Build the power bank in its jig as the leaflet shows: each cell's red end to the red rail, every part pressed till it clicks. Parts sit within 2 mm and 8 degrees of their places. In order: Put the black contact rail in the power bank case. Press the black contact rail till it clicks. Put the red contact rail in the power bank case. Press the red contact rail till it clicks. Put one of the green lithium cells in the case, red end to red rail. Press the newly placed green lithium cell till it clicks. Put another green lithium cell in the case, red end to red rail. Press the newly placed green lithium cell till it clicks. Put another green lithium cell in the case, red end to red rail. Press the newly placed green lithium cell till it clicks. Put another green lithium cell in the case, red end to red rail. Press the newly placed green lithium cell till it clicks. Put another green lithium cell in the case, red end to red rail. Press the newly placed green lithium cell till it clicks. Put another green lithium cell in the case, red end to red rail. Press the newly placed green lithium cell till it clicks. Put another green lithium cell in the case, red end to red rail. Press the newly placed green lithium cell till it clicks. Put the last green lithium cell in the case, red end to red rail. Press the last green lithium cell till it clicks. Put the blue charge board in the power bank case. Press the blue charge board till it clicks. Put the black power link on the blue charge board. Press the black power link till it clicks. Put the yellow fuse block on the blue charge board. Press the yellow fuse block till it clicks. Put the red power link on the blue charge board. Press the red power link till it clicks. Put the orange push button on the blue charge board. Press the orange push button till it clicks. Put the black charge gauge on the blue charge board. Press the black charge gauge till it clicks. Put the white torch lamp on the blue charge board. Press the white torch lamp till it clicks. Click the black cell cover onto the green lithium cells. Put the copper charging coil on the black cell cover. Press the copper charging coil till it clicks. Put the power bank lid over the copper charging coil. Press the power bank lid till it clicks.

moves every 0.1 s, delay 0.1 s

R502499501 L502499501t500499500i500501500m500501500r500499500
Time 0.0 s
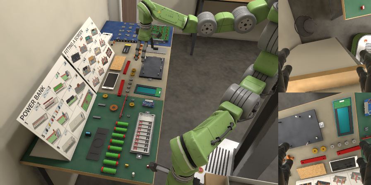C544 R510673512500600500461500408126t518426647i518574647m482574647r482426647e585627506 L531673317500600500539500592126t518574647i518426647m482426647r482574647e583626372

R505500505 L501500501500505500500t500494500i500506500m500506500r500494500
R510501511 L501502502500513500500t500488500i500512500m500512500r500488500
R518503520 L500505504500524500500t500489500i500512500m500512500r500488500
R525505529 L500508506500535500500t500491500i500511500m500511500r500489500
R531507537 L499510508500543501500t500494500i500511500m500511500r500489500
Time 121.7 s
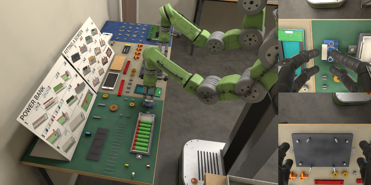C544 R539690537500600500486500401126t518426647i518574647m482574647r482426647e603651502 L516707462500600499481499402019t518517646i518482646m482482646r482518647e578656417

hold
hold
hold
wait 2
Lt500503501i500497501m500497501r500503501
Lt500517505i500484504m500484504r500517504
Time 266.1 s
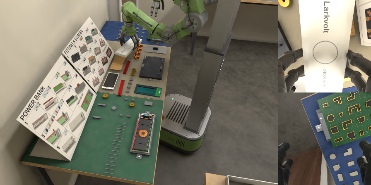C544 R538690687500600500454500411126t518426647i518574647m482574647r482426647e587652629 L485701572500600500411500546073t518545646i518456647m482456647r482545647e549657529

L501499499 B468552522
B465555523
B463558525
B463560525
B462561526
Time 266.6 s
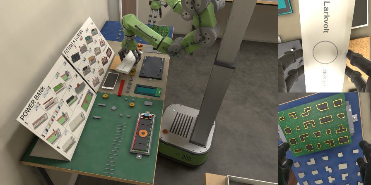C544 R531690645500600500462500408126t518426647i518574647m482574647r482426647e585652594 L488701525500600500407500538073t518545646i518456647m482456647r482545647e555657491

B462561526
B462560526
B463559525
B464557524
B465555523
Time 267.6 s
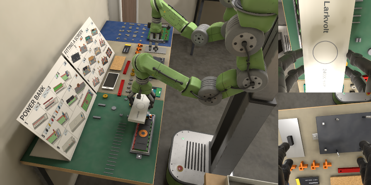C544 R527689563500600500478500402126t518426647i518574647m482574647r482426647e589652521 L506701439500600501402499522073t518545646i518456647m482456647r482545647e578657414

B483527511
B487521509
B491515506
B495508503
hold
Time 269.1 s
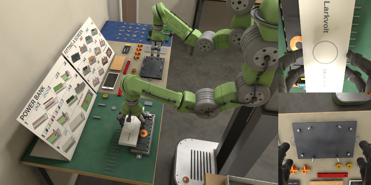C544 R529690541500600500483500401126t518426647i518574647m482574647r482426647e592652504 L495709413500600500401500517073t518545646i518456647m482456647r482545647e570658399

hold
L508500498
L517501496499499500500
L525502494
L530502494
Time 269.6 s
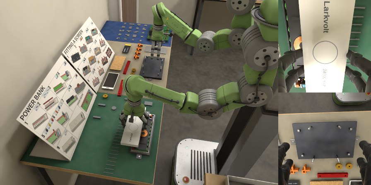C544 R529690541500600500483500401126t518426647i518574647m482574647r482426647e592652504 L498709412500600500401500516073t518545646i518456647m482456647r482545647e574659399

L526504494
L517505496
L508509498
L502511499
L500511499
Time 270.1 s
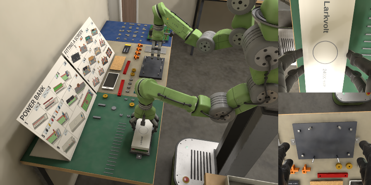C544 R529690541500600500483500401126t518426647i518574647m482574647r482426647e592652504 L509712410499600500401499516073t518545646i518456647m482456647r482545647e584661397

L501509500501500500500
L501505500
hold
hold
hold
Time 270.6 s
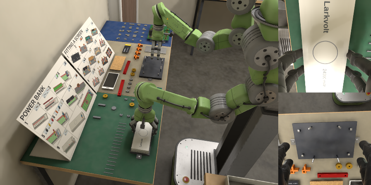C544 R529690541500600500483500401126t518426647i518574647m482574647r482426647e592652504 L509716410500600500401500516073t518545646i518456647m482456647r482545647e585662396

Lt500483499i500526496m500527496r500472496
Lt500494500i500509500m500509500r500490500
Lt500501500i500499500m500499500r500501500
Lt500501500i500499500m500499500r500501500
Lt500502500i500499500m500499500r500501500
Lt500502500i500498500m500498500r500502500
Lt500505500i500494500m500494500r500505500
Li500494500m500494500r500506500
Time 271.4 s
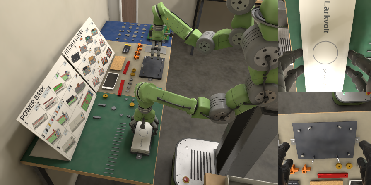C544 R529690541500600500483500401126t518426647i518574647m482574647r482426647e592652504 L509716410500600500401500516080t518549647i518453647m482453647r482548647e585663396

Lr500503500
hold
L501497500
L501489500
L500482500499500500500
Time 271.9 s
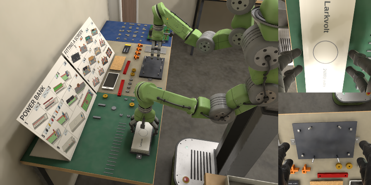C544 R529690541500600500483500401126t518426647i518574647m482574647r482426647e592652504 L509715410500600500401500516089t518552647i518448647m482448647r482552647e585662396

L501486500
L501495499
hold
Lt500494500i500502500m500502500r500497500
Lt500489500i500508500m500508500r500492500
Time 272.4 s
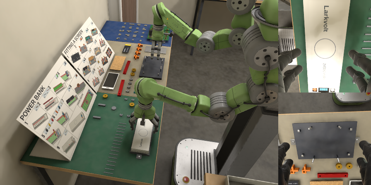C544 R529690541500600500483500401126t518426647i518574647m482574647r482426647e592652504 L509711410500600499401500516088t518552647i518448647m482448647r482552647e584661397

Lt500487500i500511500m500512500r500488500
Lt500492500i500511500m500512500r500488500
Lt500496500i500511500m500511500r500490500
Lt500498500i500505500m500505500r500495500
Lt500496500i500505500m500504500r500496500
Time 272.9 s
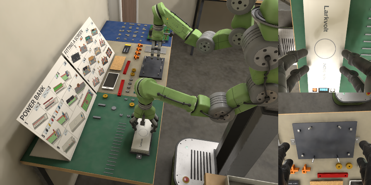C544 R529690541500600500483500401126t518426647i518574647m482574647r482426647e592652504 L509711410500600499401500516063t518539647i518460647m482461647r482539647e584661397

Lt500496499i500506499m500506499r500494499
Lt500488498i500518496m500518496r500482496
Lt500497500i500504500m500504500r500496500
L501500500t500502501i500495501m500495501r500505501
L501501500
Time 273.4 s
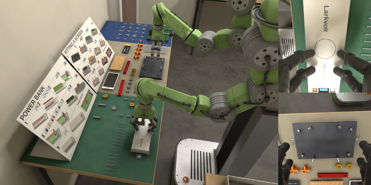C544 R529690541500600500483500401126t518426647i518574647m482574647r482426647e592652504 L509711410500600499401500516042t518531646i518473645m482473645r482527645e584661397

L501503500
L501506499i500498500
L501508499
L501510499
L501513499
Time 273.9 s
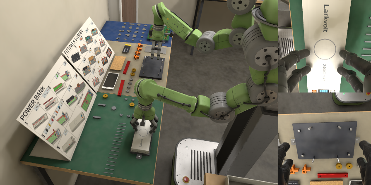C544 R529690541500600500483500401126t518426647i518574647m482574647r482426647e592652504 L509712410500600500401500516054t518535647i518465646m482465646r482534646e584661397

L502514499r500502501
L502514499i500501501r500503501
hold
Lt500501500
Li500502502m500501502r500504502
Lm500502502
L502512499t500502500r500505502
L502505499t500501500m500502502
L502497499t500503500i500499501m500499501r500509501
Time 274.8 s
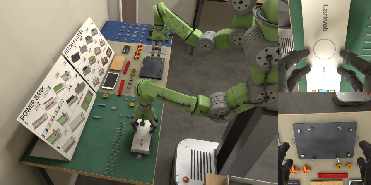C544 R530690541500600500483500401126t518426647i518574647m482574647r482426647e592652504 L508712410500600500401500516055t518535646i518464646m482464646r482533646e583661397

L502488500t500508500i500491501m500491501r500515501
L501479498t500512500i500486500m500485500r500518500
L500472487i500489499m500489499r500509499
L497468474r500502499
L494474461r500498499
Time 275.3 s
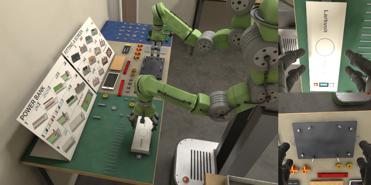C544 R529690541500600500483500401126t518426647i518574647m482574647r482426647e592652504 L508704408500600500401500516077t518546647i518454648m482454648r482550647e583659396

L492482451r500498500
L491486447
L491488447
L492488449
L493489453
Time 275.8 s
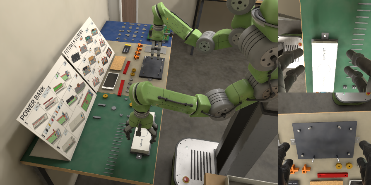C544 R529690541500600500483500401126t518426647i518574647m482574647r482426647e592652504 L504694383500600500401500516080t518548646i518452647m482452647r482548647e578652392

L495491463
L497494475
L499496487
hold
hold
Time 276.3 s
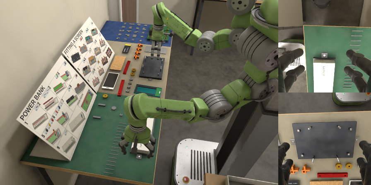C544 R529690541500600500483500401126t518426647i518574647m482574647r482426647e592652504 L502690365500600500401500516080t518548646i518452647m482452647r482548647e573648387

hold
hold
hold
hold
hold
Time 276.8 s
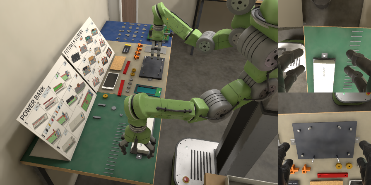C544 R529690541500600500483500401126t518426647i518574647m482574647r482426647e592652504 L502690365500600499401500516080t518548646i518452647m482452647r482548647e573648387

hold
hold
hold
hold
hold
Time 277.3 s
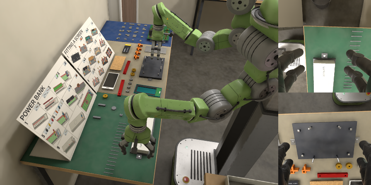C544 R529690541500600500483500401126t518426647i518574647m482574647r482426647e592652504 L501690365500600499401500516080t518548646i518452647m482452647r482548647e573649387

done
